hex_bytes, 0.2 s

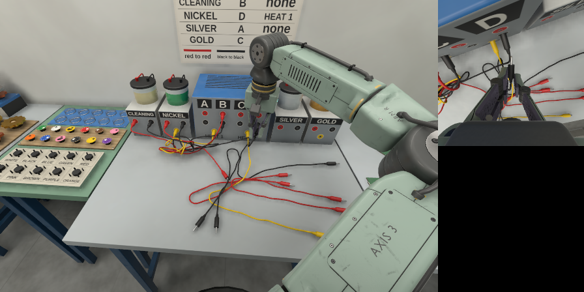R 120 391 510, 1 100 5, 92 0 -38, 11. Base. Camera 1301, 0 66 75, 100 0 0

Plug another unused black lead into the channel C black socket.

79F6B37CB8117F964BFFD800800800
